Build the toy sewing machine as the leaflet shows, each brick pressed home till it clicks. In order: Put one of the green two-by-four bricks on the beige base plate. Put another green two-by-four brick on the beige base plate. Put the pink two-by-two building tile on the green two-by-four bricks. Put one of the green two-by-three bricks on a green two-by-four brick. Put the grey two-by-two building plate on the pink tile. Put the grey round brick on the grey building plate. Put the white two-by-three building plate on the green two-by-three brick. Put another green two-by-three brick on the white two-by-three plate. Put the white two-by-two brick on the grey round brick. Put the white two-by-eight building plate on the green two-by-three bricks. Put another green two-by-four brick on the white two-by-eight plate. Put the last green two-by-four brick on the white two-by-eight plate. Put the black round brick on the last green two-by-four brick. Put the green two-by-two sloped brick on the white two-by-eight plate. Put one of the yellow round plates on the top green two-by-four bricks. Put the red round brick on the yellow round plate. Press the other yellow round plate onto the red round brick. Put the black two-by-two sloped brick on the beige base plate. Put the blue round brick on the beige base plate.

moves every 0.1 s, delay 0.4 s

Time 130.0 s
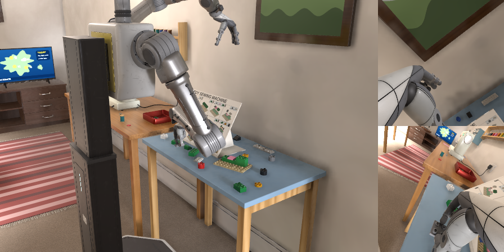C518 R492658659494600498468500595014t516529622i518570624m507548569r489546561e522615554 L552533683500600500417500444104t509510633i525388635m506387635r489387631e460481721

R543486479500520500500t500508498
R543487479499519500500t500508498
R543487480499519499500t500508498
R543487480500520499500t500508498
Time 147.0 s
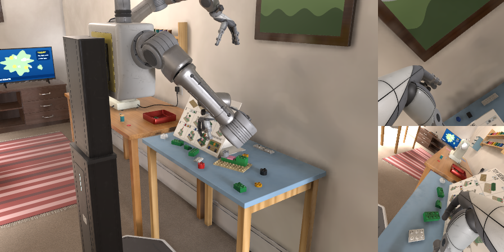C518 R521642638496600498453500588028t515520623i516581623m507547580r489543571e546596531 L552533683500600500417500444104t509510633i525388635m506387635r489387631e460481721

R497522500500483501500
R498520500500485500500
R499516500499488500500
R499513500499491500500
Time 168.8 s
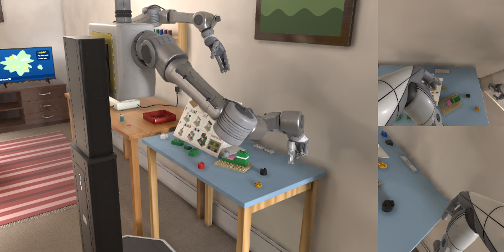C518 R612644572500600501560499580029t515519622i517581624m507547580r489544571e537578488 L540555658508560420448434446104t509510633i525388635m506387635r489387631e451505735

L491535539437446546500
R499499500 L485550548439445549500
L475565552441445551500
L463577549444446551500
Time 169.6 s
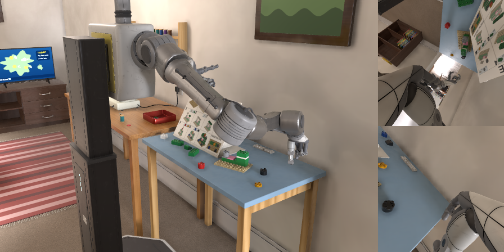C518 R612643572501600501560499580029t515519622i517581624m507547580r489544571e537578488 L534576675599508485517456588104t509510633i525388635m506387635r489387631e414542743

L427562502471462539500
L432550496476468534500e473499492
L441538493482474529500e478497494
L453527492487480522500
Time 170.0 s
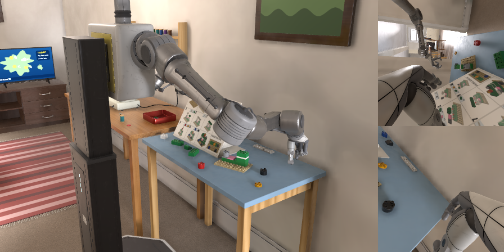C518 R612643572501600501560499580029t515519622i517581624m507547580r489544571e537578488 L513608689572567518467510594104t509510633i525388635m506387635r489387631e394550740

L467517494492487515500
L482509496496493508500
hold
L499501499500500501500
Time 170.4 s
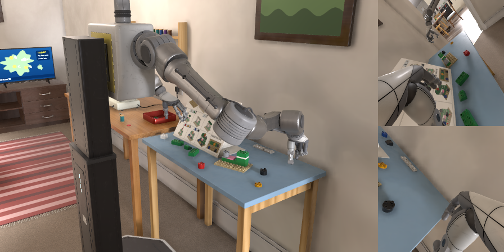C518 R612643572501600501560499580029t515519622i517581624m507547580r489544571e537578489 L480634689515599507417509555104t509510633i525388635m506387635r489387631e382551736

hold
hold
hold
Li498500500m499514500r500505501
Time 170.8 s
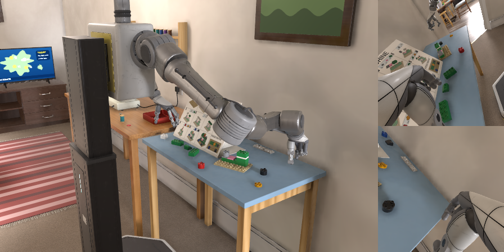C518 R612644572501600501560499580029t515519622i517581624m507547580r489544571e537578489 L471638687500600500410500543104t509510633i525388635m506387635r489387631e379550735

Li495500500m499542489r499529498
Li493500500m499560463r499563474
Li494500500m501549448r501562447
Li496500500m501524458r505536447
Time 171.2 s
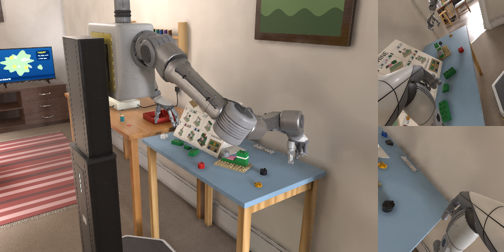C518 R612643572501600501560499580029t515519622i517581624m507547580r489544571e537578489 L471638687500600500410500544104t509510633i525388635m506388635r489387631e379550735

Lr503509468
Lm500501494r499501488
Lm500500498r500500494
L499502502t501495501i500503501
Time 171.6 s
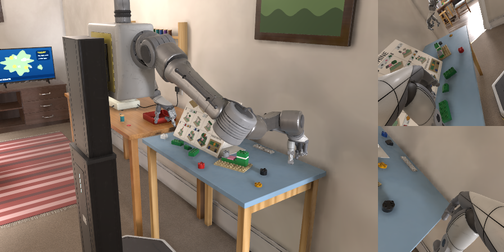C518 R612644572501600501560499580029t515519622i517581624m507547580r489544571e537578489 L471638687500600500410500544074t509510633i518388635m506451592r490454594e379550735

L498506509500501500500t501492501i500506501
L497512518500502500500t502490500i500509500
L497519527500503500500t502490500i500510500
L496524536500504500500t502490499i500509499
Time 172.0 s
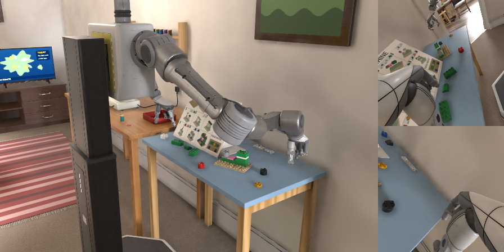C518 R612643572501600501560499580029t515519622i517581624m507547580r489544571e537578489 L471638687500600500410500544072t509510633i516390635m506453581r489457572e379550735

L496528542500505500500t502490496i500510496
L496528542500505500500t503490493i500510493
L496525538500504500500t503490490i500510490
L496521532501503500500t502492495i500506496
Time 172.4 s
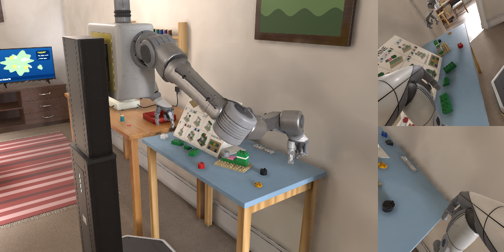C518 R612643572501600501560499580029t515519622i517581624m507547580r489544571e537578489 L470644695500600500412500547055t511498634i517401636m506453580r490456571e380548736

L497517525501503500500t500491499i500509499m500500498r500500499
L498514518t500501500i500501498m501500500r499500500
L499512509t500500497i500502496m500500501
L498511502m500500501r500500501
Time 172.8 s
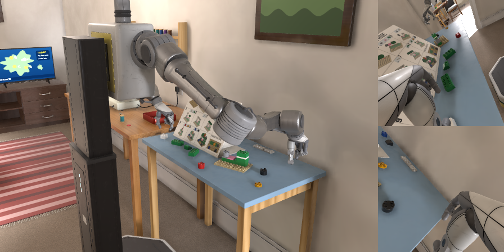C518 R612644572501600501560499580029t515519622i517581624m507547580r489544571e537578489 L469654712500600499415500552034t514484625i517415627m506453580r490456571e389542740

Lt500497500i500502499
L499502499t501487498i502512496m500500497r500500497
Lt500499500i500499500m500500499r500501500
Lt500502499m500500501r500500501
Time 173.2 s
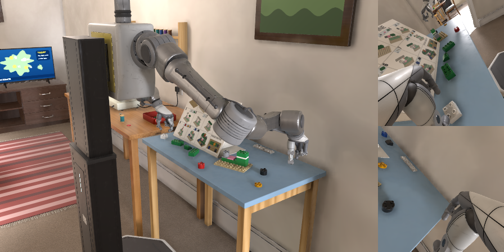C518 R612644572501600501560499580029t515519622i517581624m507547580r489544571e537578489 L468660718500600500416500554030t514482624i517419624m507453580r489456571e397540742

L499503499m500500502r500500502
L498508500500497500500m500500501
L497512501500494500500
L496515502500493500500
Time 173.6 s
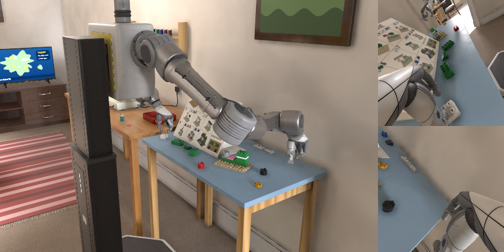C518 R612643572501600501560499580029t515519622i517581624m507547580r489544571e537578489 L468661718500600500416500554021t515476622i517423622m507453579r489457570e397541742

L496516502500493500500
L497516501500495500500
L498515501501497499500
L499512500
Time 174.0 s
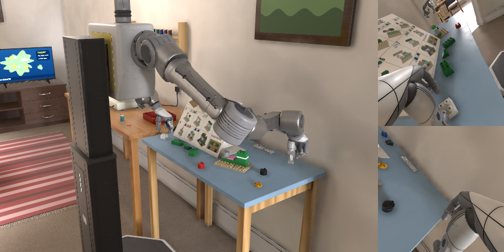C518 R612644572501600501560499580029t515519622i517581624m507547580r489544571e537578489 L468664719500600500413500550028t515480622i517418624m507453580r489457572e394545740

L499509500
L500505499500500500500
L499504499
hold
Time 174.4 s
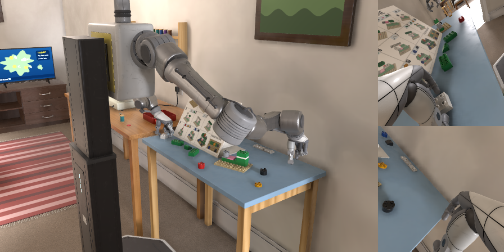C518 R612644572501600501560499580029t515519622i517581624m507547580r489544571e537578489 L467670719500600500410500544028t515480622i517418624m507453580r489457572e390553738

hold
L499499500t501496500i500502501
L499496500t501494500i500504501
L499496499
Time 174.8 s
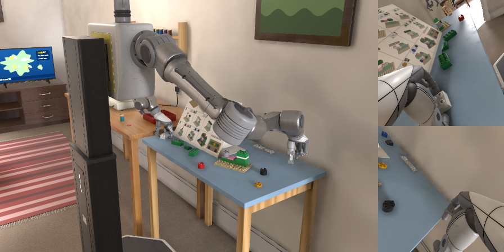C518 R612644572501600501560499580029t515519622i517581624m507547580r489544571e537578489 L467671719500600500410500544029t515481622i517419623m507453580r489457572e390555737

Lt501496500i501505500
Lt501496500i501505500
Lt501496500i501505500
Lt501496500i501505500
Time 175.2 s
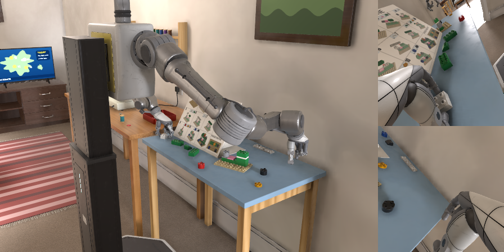C518 R612644572501600501560499580029t515519622i517581624m507547580r489544571e537578489 L467670720500600500410500544025t515478622i517421624m507453580r489457572e390554737

Lt500501500i500501500
Lt500492498i501509496m500500498r500500498
Lt501484495i502517492m500500496r500500497
Lt502476492i504522489r500500497
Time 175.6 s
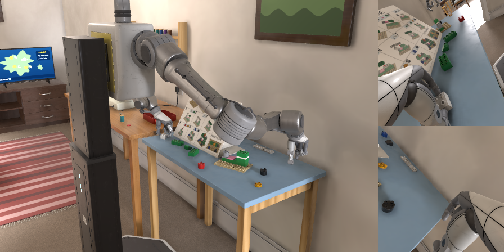C518 R612643572501600501560499580029t515519622i517581624m507547580r489544571e537578489 L467669719500600500410500544016t516472622i518427624m507453580r489457572e389553737

Lt502478493m500500497r500500497
Lt502477493m500500497r500500497
L499501499t502477493m500500497r500500497
Lt502478492m500500497r500500497
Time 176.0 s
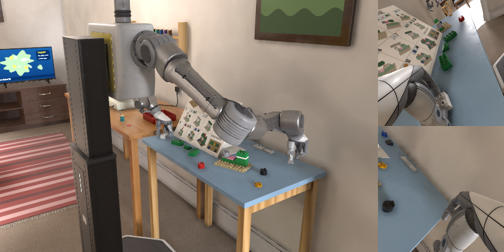C518 R612643572501600501560499580029t515519622i517581624m507547580r489544571e537578489 L467669719500600500410500544014t516471622i518429623m507453578r489456569e389553737

Lt502478492m500500497r500499497
Lt502478492i503522490m500500497r500499497
Lt502478492m500500497r500499497
L499496500t502478492m500500497
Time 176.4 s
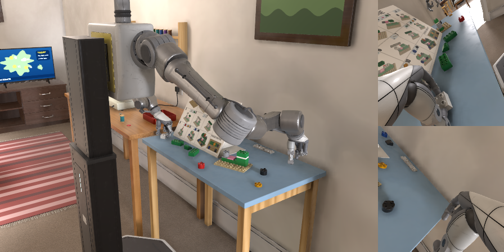C518 R612643572501600501560499580029t515519622i517581624m507547580r489544571e537578489 L467669719500600500410500544013t516470622i519429623m507453574r489456566e389553737

L499488500t502478492m500499498r500499498
L501478497500497500500t502478492m500499498
L505468492500492500500t502478492m500499499r500498499
L511462486500487500500t502478492m500499499
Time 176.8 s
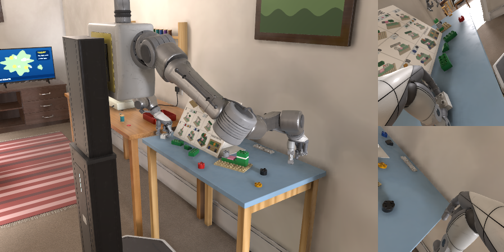C518 R612643572501600501560499580029t515519622i517581624m507547580r489544571e537578489 L467669719500600500410500544013t516470622i518429623m507453570r489455562e389554737

L520461477500485500500t502478492
L528465470500484500500t502478492
L534471465500483499500t502478492
L537477462500482499500t502478492
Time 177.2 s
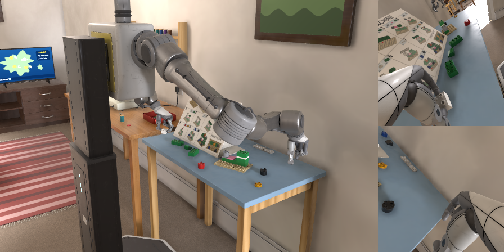C518 R612644572501600501560499580029t515519622i517581624m507547580r489544571e537578489 L468659718499600500407499538014t516470622i518429623m507452568r489454560e384550737

L538481460500482499500t502478492
L538484459500483499500t502478492
L539487459501483499500t501478492
L539488459501483500500t501478492e550552479
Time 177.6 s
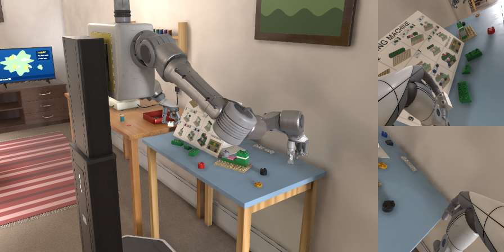C518 R612644572501600501560499580029t515519622i517581624m507547580r489544571e537578489 L480645705499600500401499515014t516470622i518429623m507451568r489453560e377560731

L539489458500483500500t501478492e557548476
L539489458500483500500t501478492e562544471
L538490458501483500500t501478492e565540465
L538489458501483500500t501478492e568534461
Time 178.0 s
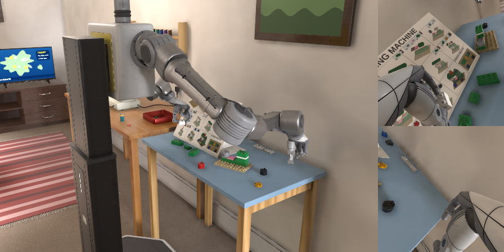C518 R612643572501600501560499580029t515519622i517581624m507547580r489544571e537578489 L496639689500600500400500490014t516470622i518429623m507451568r489453560e387582724

L538489458501484500500t501478492e569528458
L539490459500484500500t501478492e568521455
L539492459500483500500t501478492e565514452
L539496458500483500500t501478492e561508449
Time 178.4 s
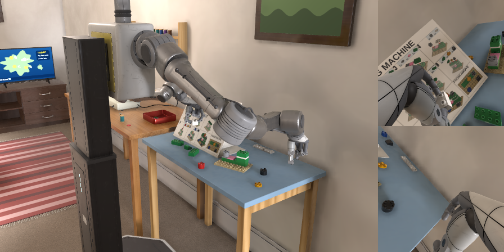C518 R612644572501600501560499580029t515519622i517581624m507547580r489544571e537578489 L512634672500600500406500466014t516470622i518429623m507451568r489453560e411601712

L538500458501483500500t501478492e556503447
L537509460501483500500t501478492e548500448
L534519463500483499500t501478492e538499450
L528530470500484499500t501478492e527499456
